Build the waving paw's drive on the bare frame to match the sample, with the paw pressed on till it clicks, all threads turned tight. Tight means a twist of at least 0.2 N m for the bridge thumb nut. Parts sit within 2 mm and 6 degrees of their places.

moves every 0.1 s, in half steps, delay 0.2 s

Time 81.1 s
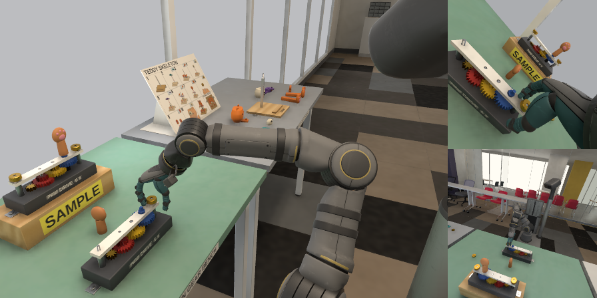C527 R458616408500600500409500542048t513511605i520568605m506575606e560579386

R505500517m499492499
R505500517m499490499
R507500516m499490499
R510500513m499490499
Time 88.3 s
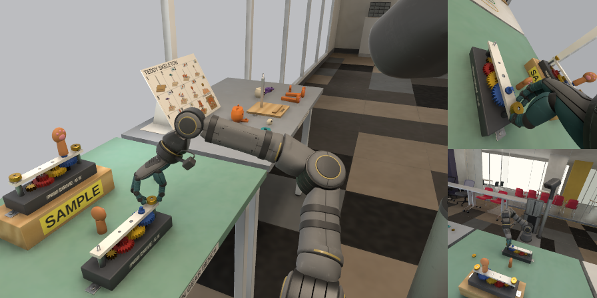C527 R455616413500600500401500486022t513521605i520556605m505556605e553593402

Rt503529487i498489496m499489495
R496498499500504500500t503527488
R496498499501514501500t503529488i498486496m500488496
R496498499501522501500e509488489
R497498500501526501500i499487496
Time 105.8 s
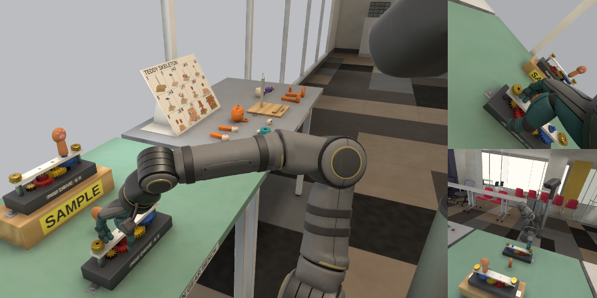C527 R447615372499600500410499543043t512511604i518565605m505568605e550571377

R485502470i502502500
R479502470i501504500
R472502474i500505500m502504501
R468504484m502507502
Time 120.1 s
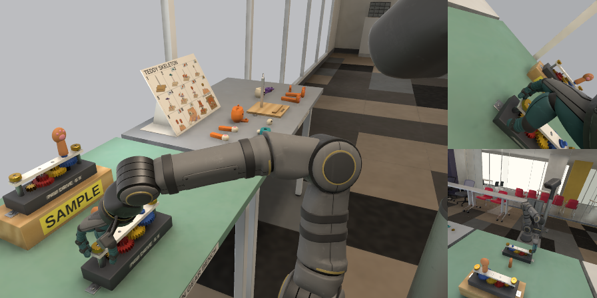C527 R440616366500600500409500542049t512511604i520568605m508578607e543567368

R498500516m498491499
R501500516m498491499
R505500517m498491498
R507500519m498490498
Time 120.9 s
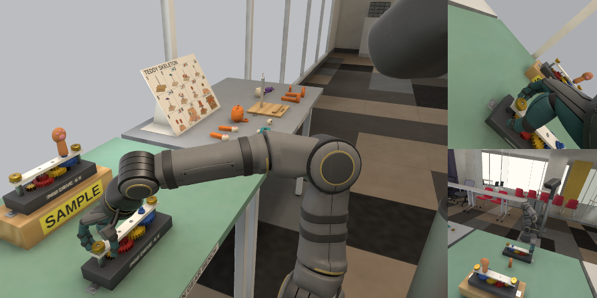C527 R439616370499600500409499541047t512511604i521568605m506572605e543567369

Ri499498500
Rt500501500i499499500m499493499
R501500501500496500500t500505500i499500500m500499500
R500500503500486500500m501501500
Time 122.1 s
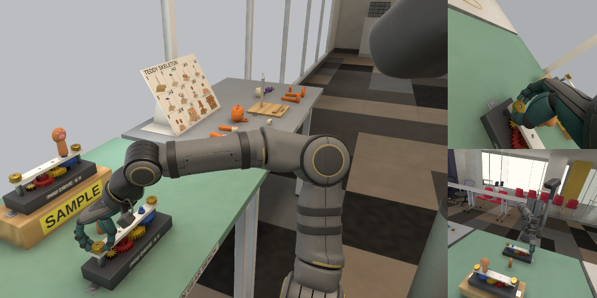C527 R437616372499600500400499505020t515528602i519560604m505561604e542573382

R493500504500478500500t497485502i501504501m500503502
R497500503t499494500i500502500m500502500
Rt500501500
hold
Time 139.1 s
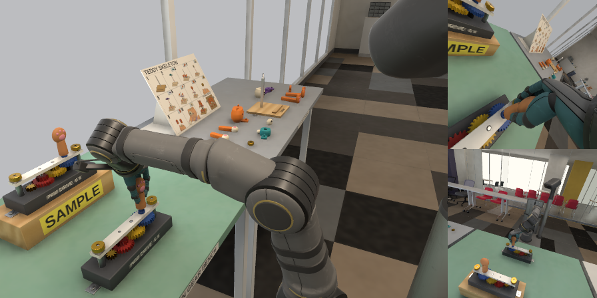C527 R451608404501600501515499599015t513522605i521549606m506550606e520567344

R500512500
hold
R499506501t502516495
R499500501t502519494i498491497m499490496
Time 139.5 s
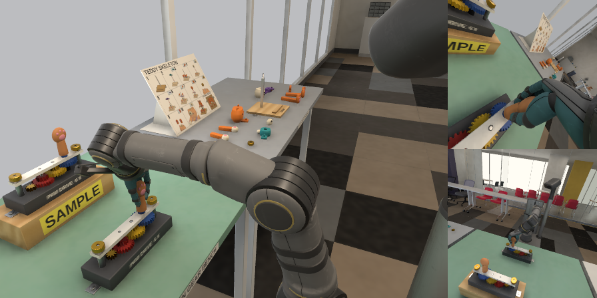C527 R451610404500600501515499599015t513522605i521549605m506550606e521566344

hold
hold
hold
hold
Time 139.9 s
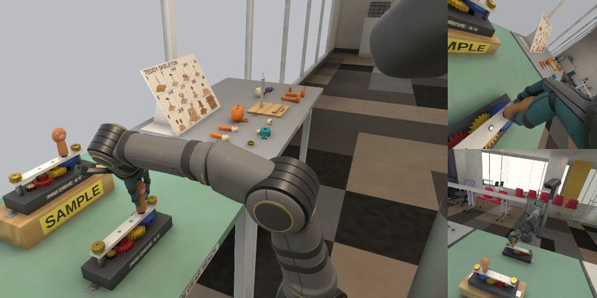C527 R451610404501600501515499599014t513523604i521549606m505550606e520567344

hold
R500502500t502518495
R501508501
R501512501t502520494i497490496
R500514503t503522493i497489496m499489495
R499516501t503524491i497488495m499488494
Rt503525491i497487495m499487494
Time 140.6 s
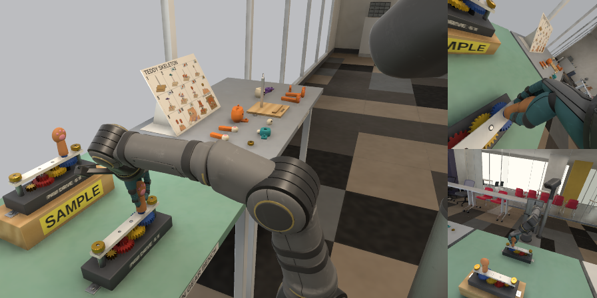C527 R451610404500600501515499599014t513523605i520549605m505549606e521566344

R500516503
R500516503
R501516501
hold
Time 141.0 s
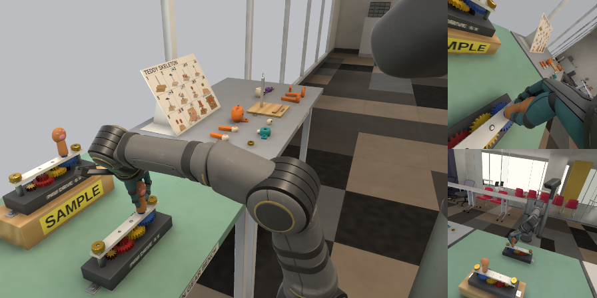C527 R451610404500600501515499599014t513523604i519549605m503549606e520566344

hold
R501518501
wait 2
R500502503500498500500
R500502503499498499500t502523492i499488495m501488494
R500498503499496499500
R501494501t502522493i498489496m501489495
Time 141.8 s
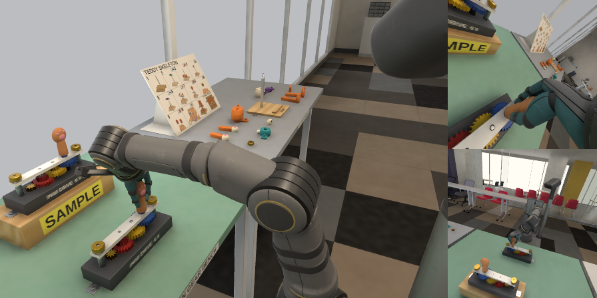C527 R451610404500600501514499599014t513523604i520549606m503549606e521566344

R501488501500496500500t502521493
R501482501500496500500t501518494i498491497m501490495
Rt501515496i499492497m500491496
Rt500516496i499491497
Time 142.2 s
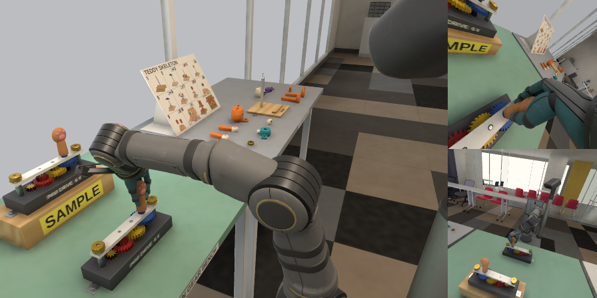C527 R451609404500600501512499599014t514523605i520550606m505549606e522566345

Rt500518494m499490495
Rt501521493i497490496m500490495
hold
Rt501521493
R501496501
R501502501m499489494
R501506501
R500510500t500516495i499492497m500492496
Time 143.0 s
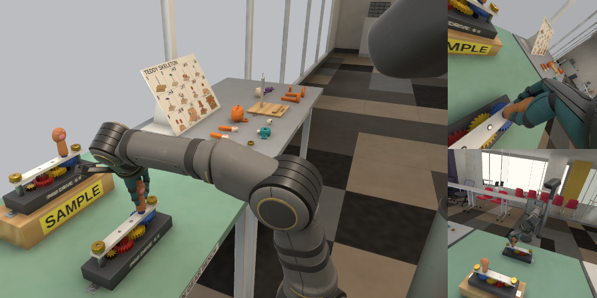C527 R451609404501600501511499599014t514522605i520549606m505549606e522566345

Rt500505499i500497499m500497499
R500506500t500499500i500501500m501501500
Rt500498500m500501500
Rt500498500i499502500m500502500
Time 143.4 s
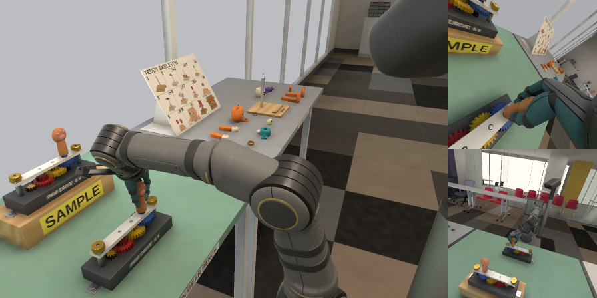C527 R451610404501600501511499599016t514521605i520550606m505549606e522566345

Rt500498500i500502500m500503500
Rt500495500i500507500m500508500
Rt499491500i500512500m500514500
Rt499487500i500516500m500517500
Rt499487499i500516499m500516499
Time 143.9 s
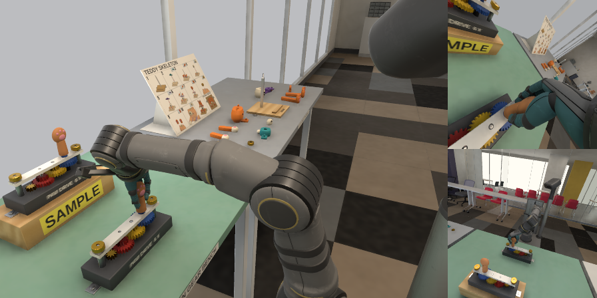C527 R451610404501600501511499599022t514518605i520553606m505553606e522566345

Rt500493499
Rt500498500i500505500
hold
hold
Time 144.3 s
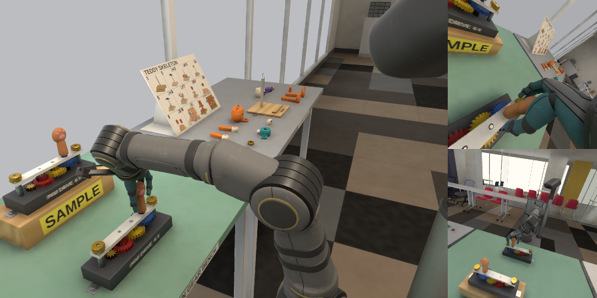C527 R451610404501600501511499599055t513505604i520572605m505572605e522566345

R499496501
R499480501
R501456501
R504426499501500501500
R513406493504500507500
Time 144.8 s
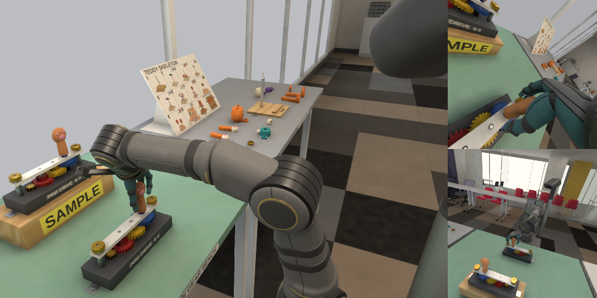C527 R451609404501600501511499599055t513506605i520573606m505573605e521566344

R531414481508500514500
R550432471514500523500e622488610
R559454466516500529500
R563458464519500531500
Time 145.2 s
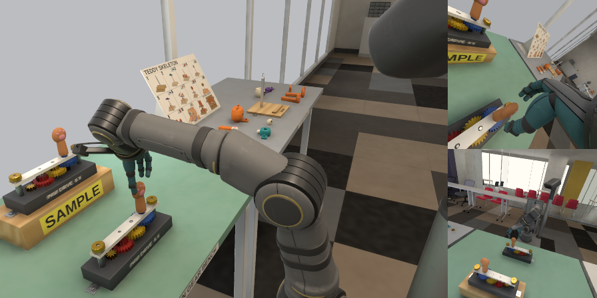C527 R454594402495600504511497599055t513506605i520573606m505573605e532564352

R556462466518500530500
R546472473514500523500
R530482482508500514500
hold
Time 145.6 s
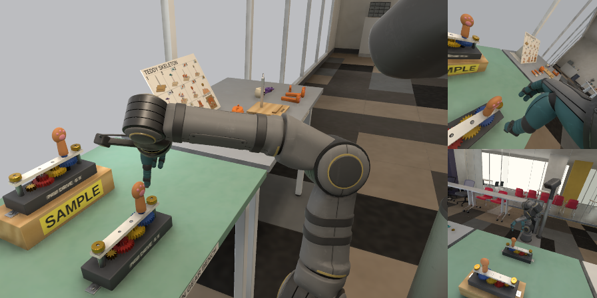C527 R463588397478597514512489599055t513506605i520573606m505573605e550568369

R503496497501500501500
R500500500
hold
hold
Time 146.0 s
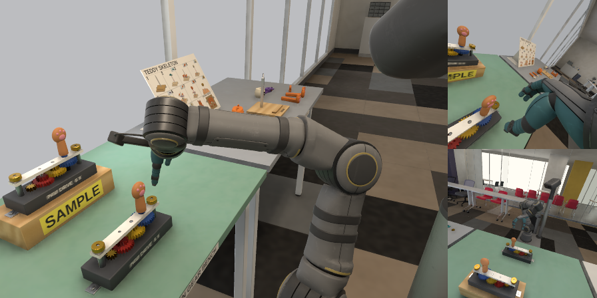C527 R466586395474595516513487598055t513506605i520573606m505573605e552569370

hold
hold
hold
R499500501
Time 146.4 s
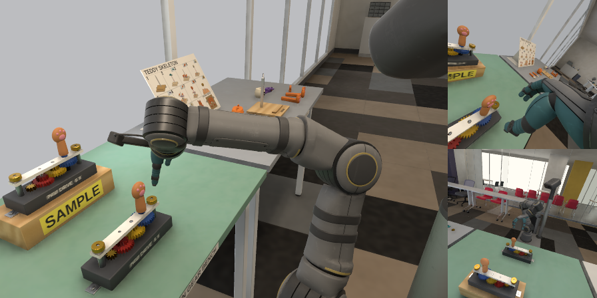C527 R466586395474595516512487598055t513506605i520573606m505573605e552569370

hold
hold
hold
hold
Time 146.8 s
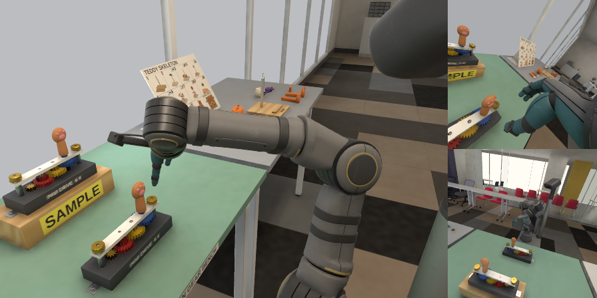C527 R466586395474595516512487598055t513506605i520573606m505573605e552569370

done
